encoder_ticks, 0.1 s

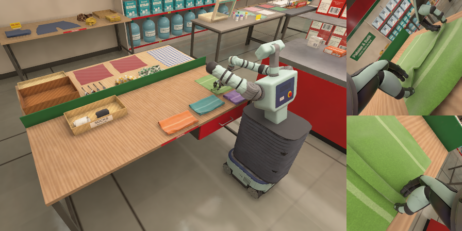R joints 77 38 -41 87 102 -126 95, 592 -116 780, -45 -1 -89, 89 0 -45, 27, tips 13 19 104, 18 59 105, 3 59 105. L joints 124 54 -120 128 48 -73 138, 542 93 787, 23 0 -97, -95 19 -23, 26, tips 13 -20 104, 18 -59 105, 4 -59 105. Torso joints 111. Base. Camera -550 1367 1814, 62 -45 -64, -58 -81 0
2928,2481,1578,3032,3205,613,3134,27,13,19,104,18,59,105,3,59,105,3464,2657,681,3499,2596,1213,3620,26,13,-20,104,18,-59,105,4,-59,105,111,0,0,2048

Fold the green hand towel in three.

2913,2483,1589,3056,3154,640,3120,26,13,19,104,18,59,105,3,59,105,3454,2652,683,3475,2598,1205,3627,26,13,-19,104,18,-59,105,4,-59,105,111,0,0,2048
